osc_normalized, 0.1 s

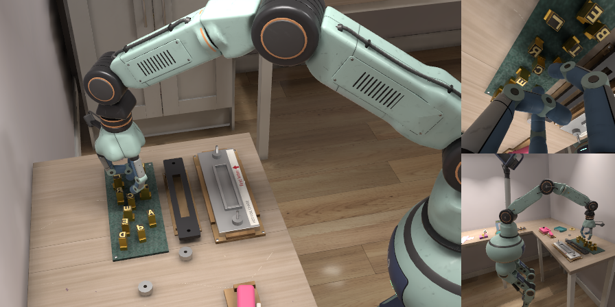R 600 -102 75, 0 1 -100, -92 -39 0, 33, tips 0 28 102, 19 11 147, -19 11 147. Base. Camera 320 775 922, 6 -76 -65, -100 -7 0

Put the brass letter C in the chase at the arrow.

[0.014, 0.023, 0.000, 0.000, 0.000, 0.048, 0.54, 0.000, 0.000, 0.000, 0.000, 0.000, 0.000, 0.000, 0.000, 0.000, 0.000, 0.000, 0.000]
